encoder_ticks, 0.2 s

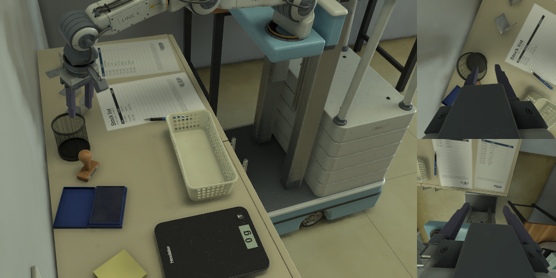R joints -23 -1 104 0 77 23, 575 -61 1172, 0 0 -100, 0 -100 0, 80. L joints 14 68 33 13 75 -77, 900 283 943, 11 -20 -97, -87 -50 0, 39. Torso joints 716. Camera 922 1167 1638, -28 -67 -68, -94 35 5
1788,2032,3235,2048,2925,2307,80,2205,2826,2427,2197,2903,1174,39,716

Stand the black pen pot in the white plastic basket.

1788,2032,3234,2048,2925,2308,80,2206,2842,2457,2215,2852,1156,39,716
